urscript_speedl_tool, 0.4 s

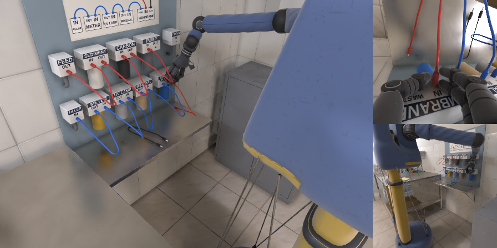R -55 657 1381, -41 91 -9, -57 -33 -75, 15, tips 0 -19 176, 15 18 178, -15 19 178. Base. Camera 1644, 3 57 82, 100 -4 0

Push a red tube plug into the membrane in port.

speedl(in_tool([0.000, 0.000, 0.000, 0.00, 0.00, 0.00]), a=5)
rq_move(213)
set_thumb([0.000, 0.001, 0.000])
set_index([0.000, 0.003, 0.002])
set_middle([0.000, 0.004, -0.001])
set_base([0.000, 0.000, 0.000])
